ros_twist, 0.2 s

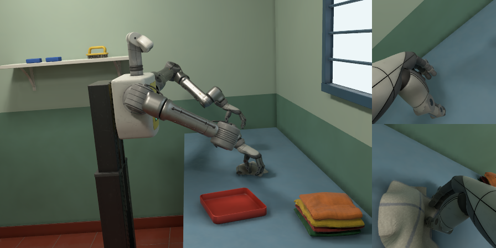R 593 31 818, 1 0 -100, 87 -48 1, 25, tips 16 32 133, 25 71 135, 7 76 135, -12 71 132. L 550 416 963, 0 0 -100, -100 4 0, 73, tips 11 -6 134, 25 -95 136, 7 -95 135, -11 -96 131. Base. Camera 312 -1725 1482, -2 98 -22, 100 1 -7

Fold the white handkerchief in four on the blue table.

right_twist: {linear: {x: -0.001, y: -0.001, z: -0.003}, angular: {x: 0.00, y: 0.00, z: 0.00}}
right_gripper: {position: 0.018}
right_thumb: {thumb_x: 0.002, thumb_y: 0.010, thumb_z: -0.004}
right_index: {index_x: 0.000, index_y: -0.008, index_z: 0.000}
right_middle: {middle_x: 0.000, middle_y: -0.011, middle_z: -0.005}
right_ring: {ring_x: 0.000, ring_y: -0.005, ring_z: 0.000}
left_twist: {linear: {x: 0.000, y: 0.000, z: 0.000}, angular: {x: 0.00, y: 0.00, z: 0.00}}
left_gripper: {position: 0.073}
left_thumb: {thumb_x: 0.000, thumb_y: 0.000, thumb_z: 0.000}
left_index: {index_x: 0.000, index_y: 0.000, index_z: 0.000}
left_middle: {middle_x: 0.000, middle_y: 0.000, middle_z: 0.000}
left_ring: {ring_x: 0.000, ring_y: 0.000, ring_z: 0.000}
cmd_vel: {linear: {x: 0.000, y: 0.000}, angular: {z: 0.00}}
